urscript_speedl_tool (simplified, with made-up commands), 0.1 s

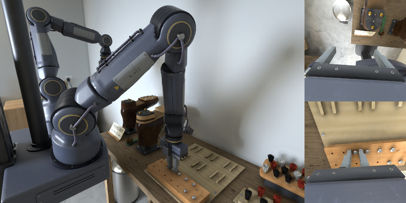R 82 437 561, 0 100 0, 62 0 -78, 21. L -270 133 977, 0 100 0, 63 0 -78, 110. Base. Camera 473, 0 27 96, 100 0 0

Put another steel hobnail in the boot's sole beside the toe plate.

right: speedl(in_tool([0.000, 0.000, 0.000, 0.00, 0.00, 0.00]), a=5)
right: rq_move(254)
left: speedl(in_tool([0.000, 0.000, 0.000, 0.00, 0.00, 0.00]), a=5)
left: rq_move(0)
set_base([0.000, 0.000, 0.00])
